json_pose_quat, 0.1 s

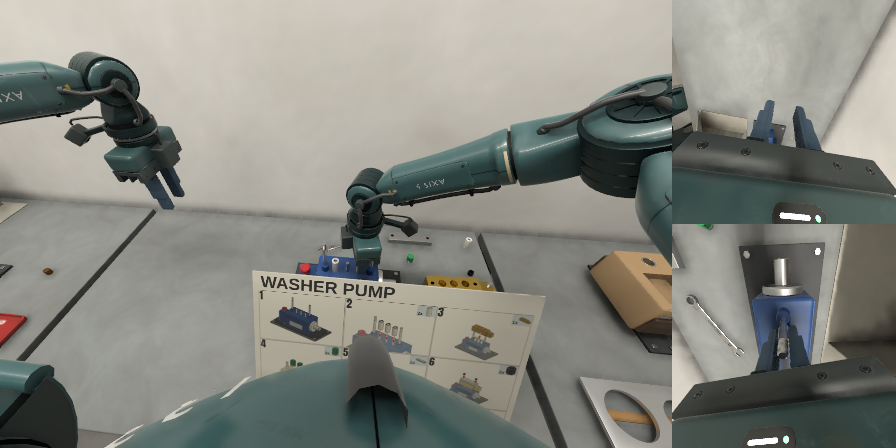R 459 -9 115, 0 0 -100, -98 -20 0, 14. L 468 372 270, 0 1 -100, 100 0 0, 28. Base. Head 6 45. Camera 110 9 589, 70 8 -71, 11 -99 0
{"right": {"position": [0.459, -0.009, 0.115], "rotation": [0.001, 0.774, -0.633, 0.001], "gripper": 0.014}, "left": {"position": [0.468, 0.372, 0.270], "rotation": [0.003, -0.707, -0.707, -0.002], "gripper": 0.028}, "base": [0.000, 0.000, 0.000], "head": [0.108, 0.784]}

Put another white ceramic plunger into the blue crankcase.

{"right": {"position": [0.459, -0.009, 0.113], "gripper": 0.032}}
